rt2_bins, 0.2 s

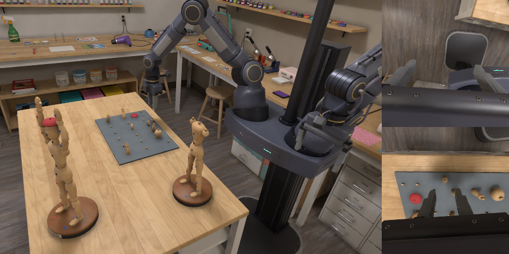R 339 -534 112, 0 0 -100, 0 100 0, 35. L 240 254 266, 0 0 -100, 0 -100 0, 110. Base. Camera 923 499 707, -54 -66 -52, -80 60 7

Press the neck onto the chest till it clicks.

0 128 128 128 128 128 128 174 128 128 128 128 128 128 0 128 128 128
